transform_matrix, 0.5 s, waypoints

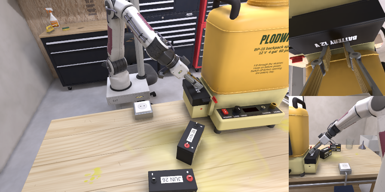R 437 398 180, 4 70 -71, -100 7 0, 30. Camera 1050 74 635, -78 7 -62, 15 99 -7
matrix: -0.047 -0.998 0.045 0.437 -0.708 0.065 0.704 0.398 -0.705 0.002 -0.709 0.180; gripper: 0.030

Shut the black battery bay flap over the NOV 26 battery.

matrix: -0.048 -0.998 0.044 0.437 -0.707 0.065 0.705 0.397 -0.706 0.002 -0.708 0.183
